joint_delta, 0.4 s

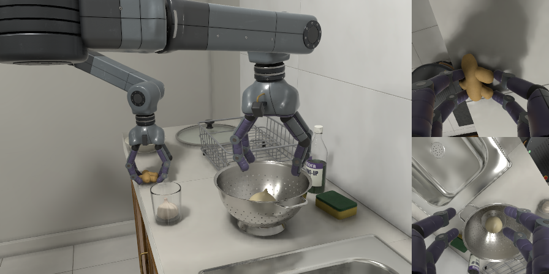R joints 93 33 -102 55 -82 80 61, 766 -212 218, 5 1 -100, -77 64 -3, 88, tips 22 -54 176, 22 53 176, -22 53 176, -22 -53 176. L joints 74 58 -100 90 -99 67 20, 564 259 19, 0 0 -100, 96 -27 0, 50, tips 23 32 176, 22 -37 176, -22 -31 176, -22 32 176. Torso joints 743. Camera 425 -915 535, 26 91 -32, 96 -28 -3

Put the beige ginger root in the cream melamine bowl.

R500499500499500500500500t500500501i500500500m500500500r500500500 L499501500500500499499484t499490498i500511498m500513497r500487497
